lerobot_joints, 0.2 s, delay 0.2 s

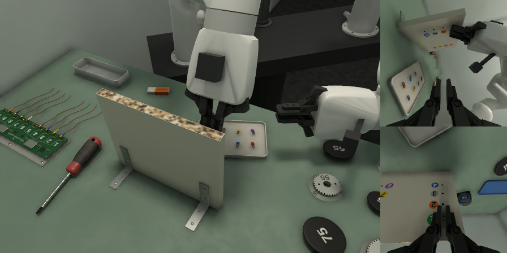R joints -58 16 61 111 -43 46 -112, 644 -390 979, 36 -27 -89, 66 75 4, 7. L joints 24 61 9 65 94 72 -48, 593 -218 917, -21 -98 0, -17 3 98, 10. Camera 997 -475 1339, -70 10 -71, 20 98 -6
{"right_j1.pos": -57.8, "right_j2.pos": 16.3, "right_j3.pos": 60.9, "right_j4.pos": 111.3, "right_j5.pos": -43.4, "right_j6.pos": 46.1, "right_j7.pos": -111.8, "right_grip.pos": 8, "left_j1.pos": 24.4, "left_j2.pos": 61.2, "left_j3.pos": 8.7, "left_j4.pos": 65.3, "left_j5.pos": 93.7, "left_j6.pos": 72.4, "left_j7.pos": -47.8, "left_grip.pos": 11}

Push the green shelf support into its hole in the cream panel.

{"right_j1.pos": -57.8, "right_j2.pos": 16.0, "right_j3.pos": 60.8, "right_j4.pos": 111.6, "right_j5.pos": -43.8, "right_j6.pos": 45.4, "right_j7.pos": -111.4, "right_grip.pos": 24, "left_j1.pos": 24.4, "left_j2.pos": 61.2, "left_j3.pos": 8.7, "left_j4.pos": 65.3, "left_j5.pos": 93.6, "left_j6.pos": 72.4, "left_j7.pos": -47.8, "left_grip.pos": 11}
